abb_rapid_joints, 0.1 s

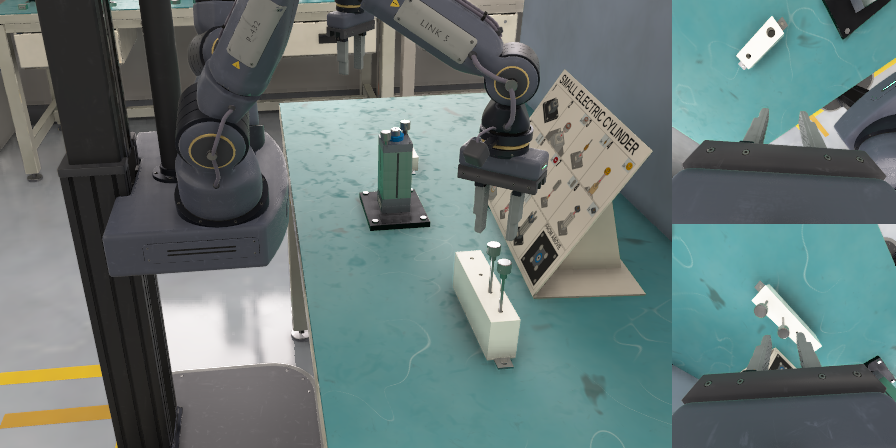R joints 1 26 -25 90 -9 59 -71, 459 -399 179, 0 0 -100, -78 62 0, 36. L joints 20 1 19 119 -24 61 -35, 340 272 224, 0 0 -100, -71 -71 0, 43. Torso joints 529. Base. Camera 136 -1270 680, 9 87 -48, 99 -11 -1
T_ROB_R: MoveAbsJ [1.4,25.5,-25.4,90.0,-8.7,58.5,-71.5], vmax, fine, tool0;
T_ROB_R: g_MoveTo 35.6;
T_ROB_L: MoveAbsJ [20.3,1.5,18.7,118.7,-23.6,61.4,-34.8], vmax, fine, tool0;
T_ROB_L: g_MoveTo 43.1;
Set_torso [529.2];
Set_base [0.0,0.0,0.0];

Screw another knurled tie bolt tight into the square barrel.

T_ROB_R: MoveAbsJ [2.4,26.9,-25.2,90.9,-8.3,56.2,-71.9], vmax, fine, tool0;
Set_base [0.1,0.1,0.0];
